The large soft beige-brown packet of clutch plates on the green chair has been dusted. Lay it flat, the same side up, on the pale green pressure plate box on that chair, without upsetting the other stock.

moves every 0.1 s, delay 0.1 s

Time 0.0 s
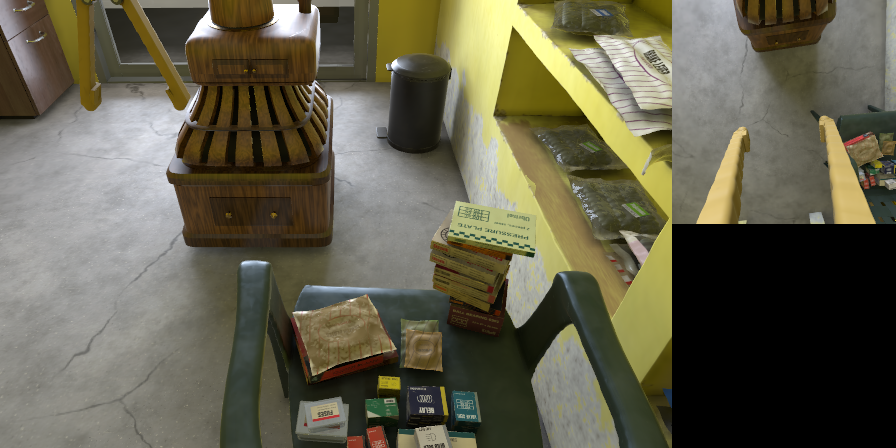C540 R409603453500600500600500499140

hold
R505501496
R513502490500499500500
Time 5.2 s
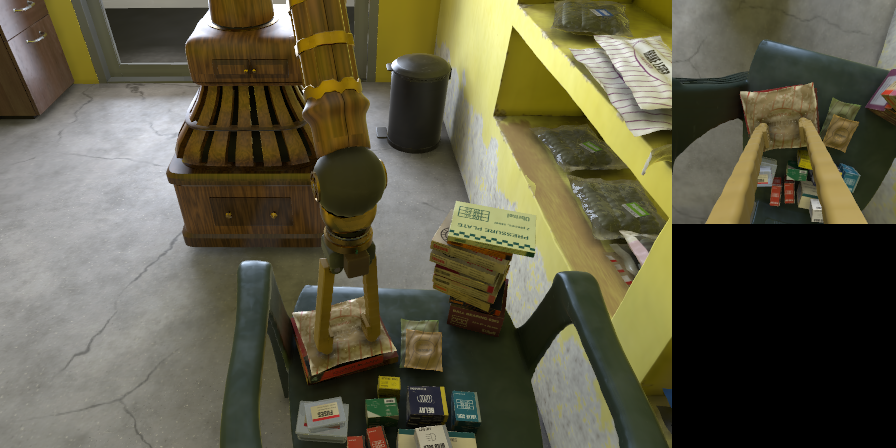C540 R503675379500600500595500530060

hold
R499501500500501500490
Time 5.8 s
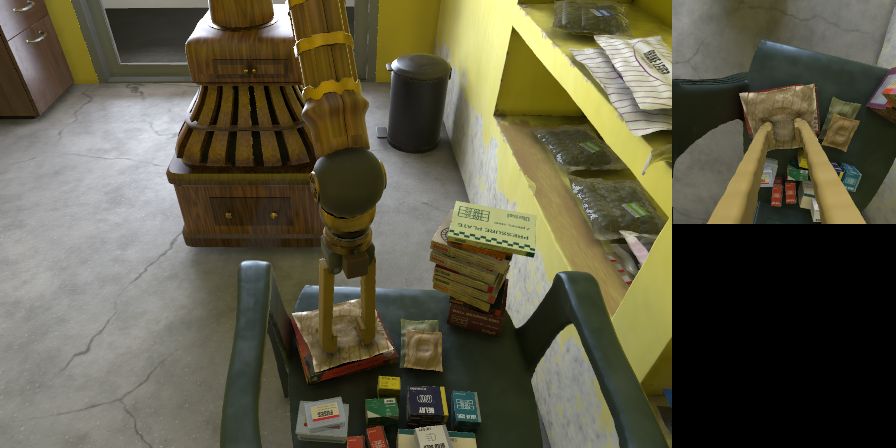C540 R503676379500600500596500529040

R500500500500500500490
R500500500500500500490
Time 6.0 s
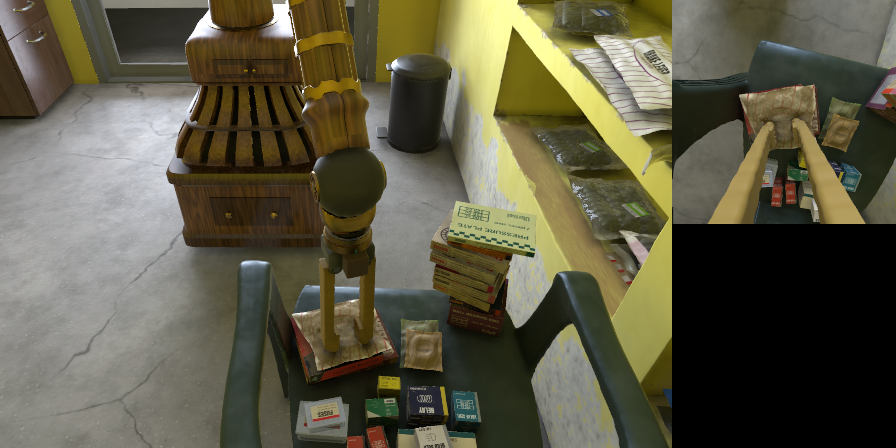C540 R503675380500600500596500530031

R500500500500500500490
R500500500500500500490
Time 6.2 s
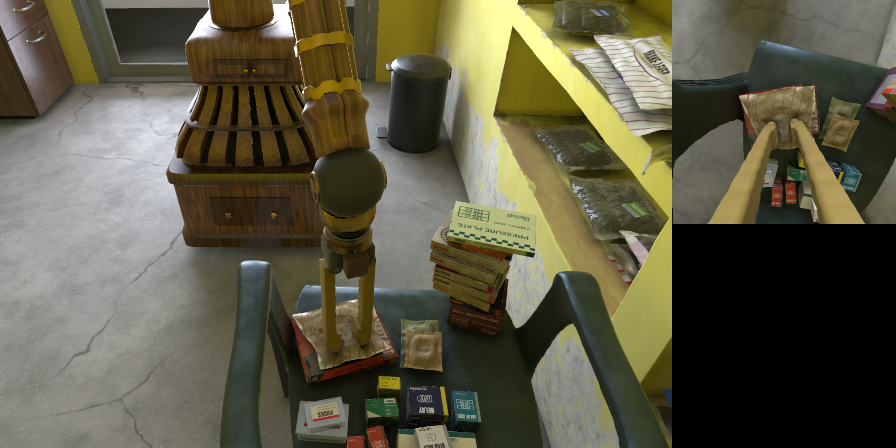C540 R503675380500600500596500529023

R500500500500500500491
R500500500500500500493
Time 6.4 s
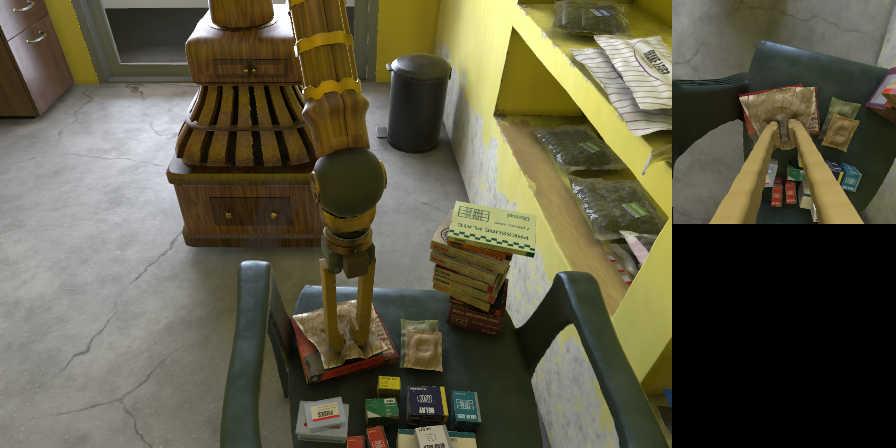C540 R503675380500600500596500529014

R500500500500500500495
hold
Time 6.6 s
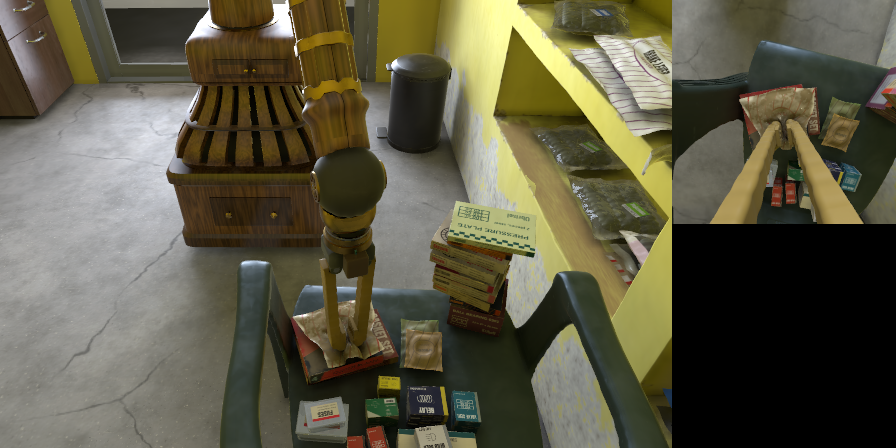C540 R503675380500600500596500529006

hold
hold
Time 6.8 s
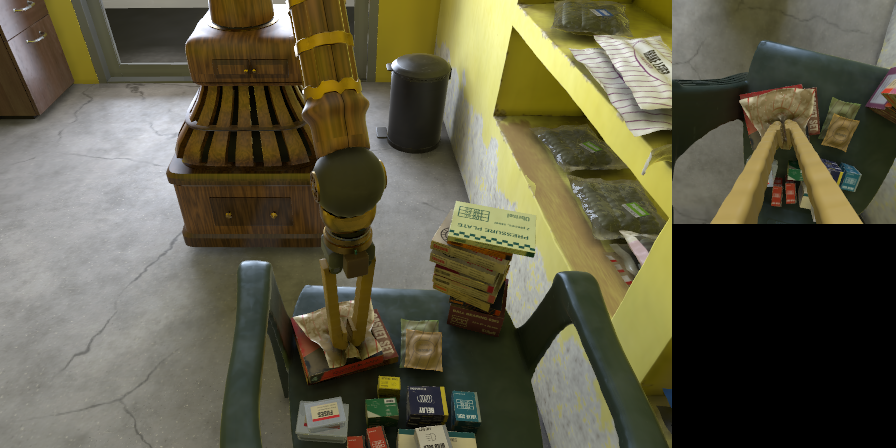C540 R503675380500600500596500529002

R500495500
R500489500
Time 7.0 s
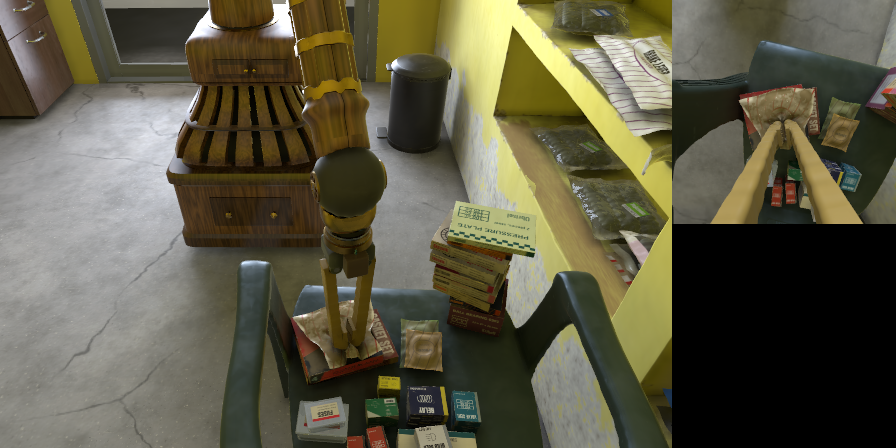C540 R503675380500600500596500529001

R500480500
R500473500
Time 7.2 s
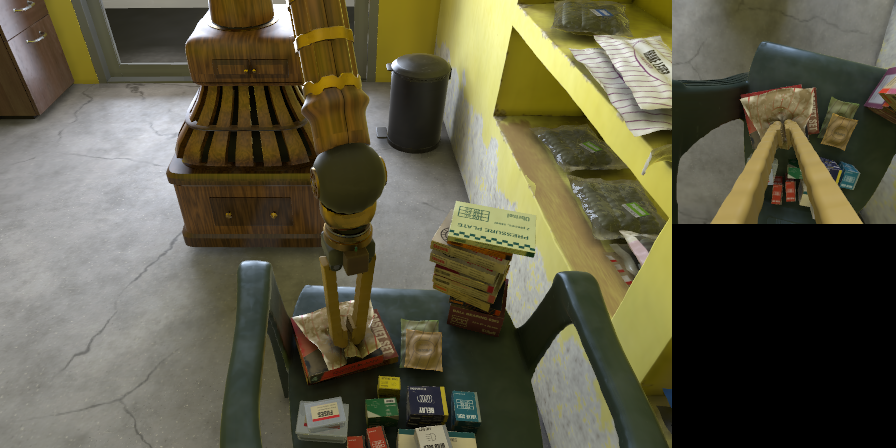C540 R503673380500600500596500529001

R500465499
R500463500
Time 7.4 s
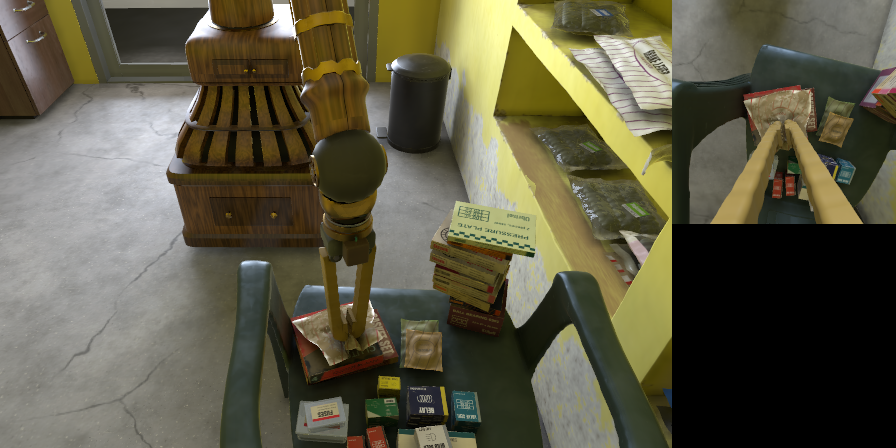C540 R503668380500600500596500529001

R500466500
R500473500
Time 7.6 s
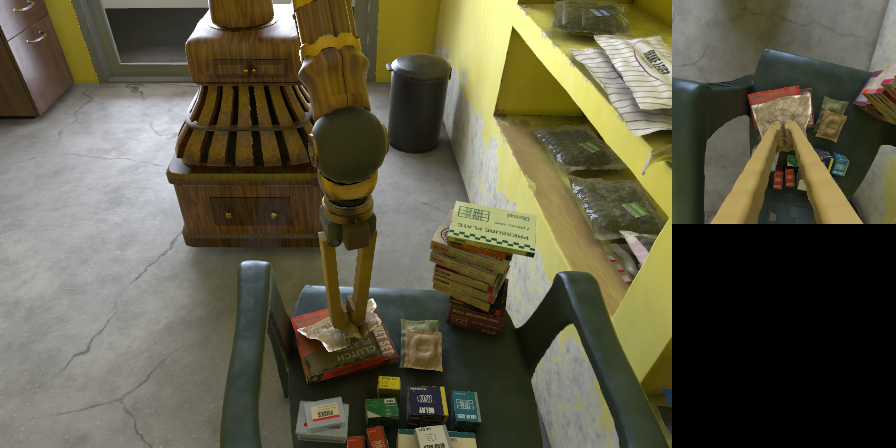C540 R503660380500600499596500529001

R500485500
R500494500
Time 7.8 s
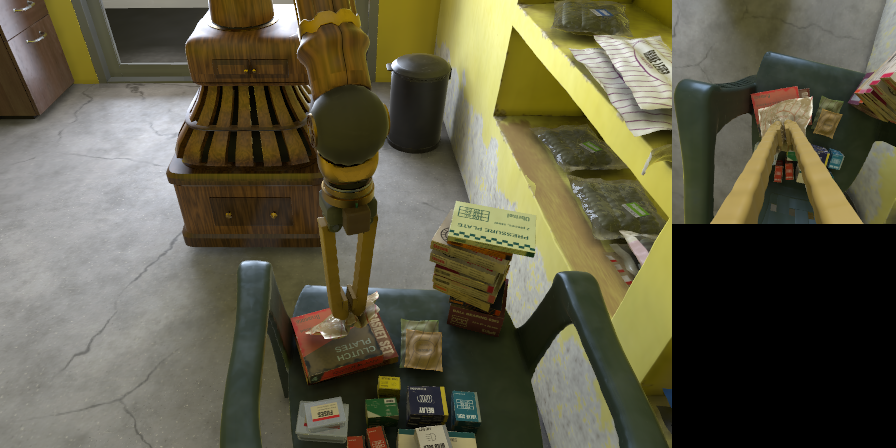C540 R503654380500600500596500529000

hold
hold
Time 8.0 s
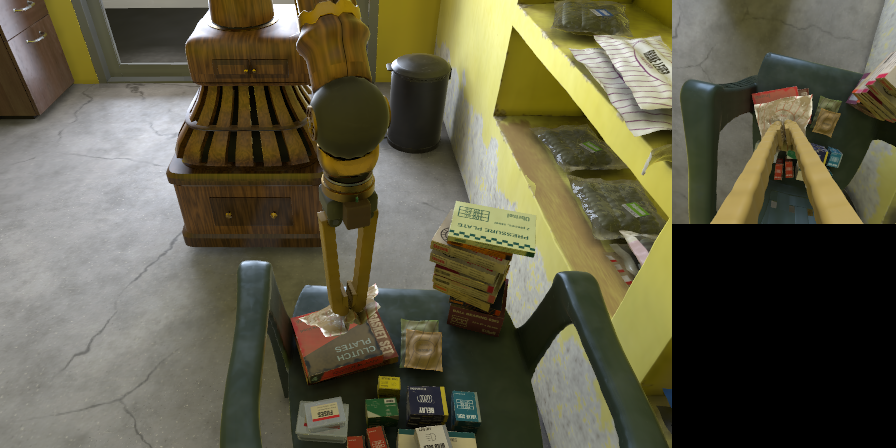C540 R503653380500600500596500529000

hold
hold
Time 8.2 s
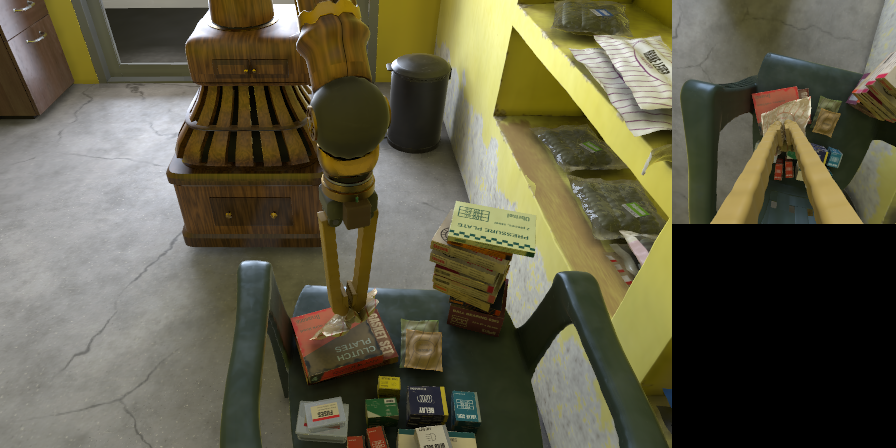C540 R503653380500600500596500529000

hold
hold
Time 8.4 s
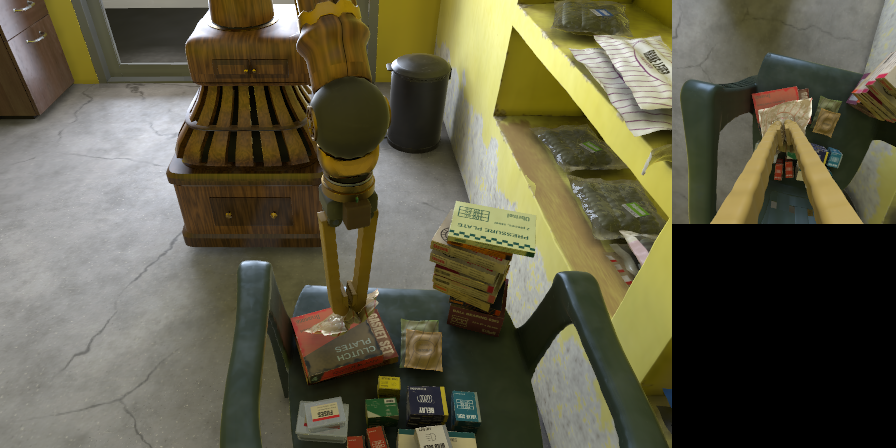C540 R503653380500600500596500529000

hold
hold
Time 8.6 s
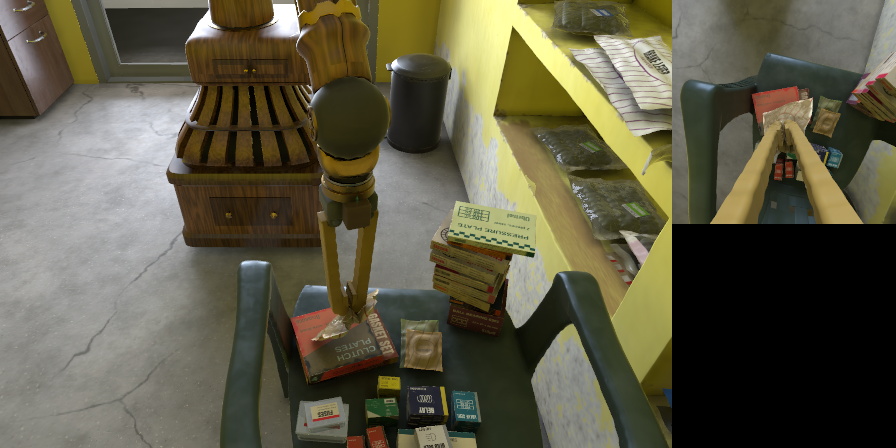C540 R503653380500600500596500529000

hold
hold
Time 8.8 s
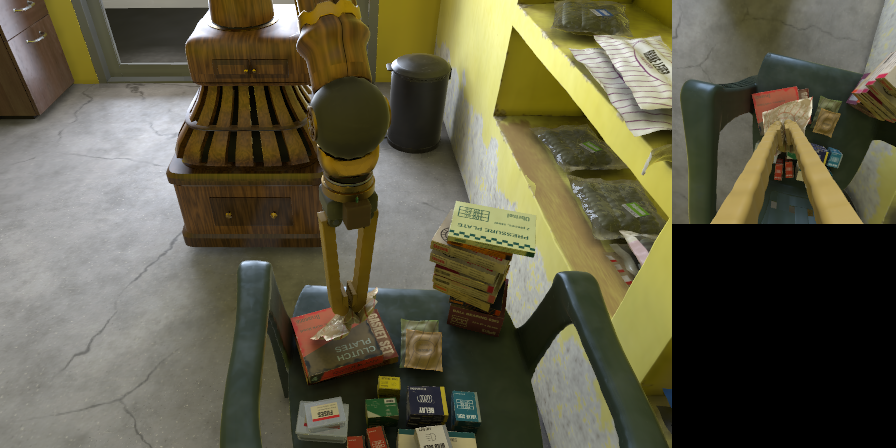C540 R503653380500600500596500529000

hold
hold
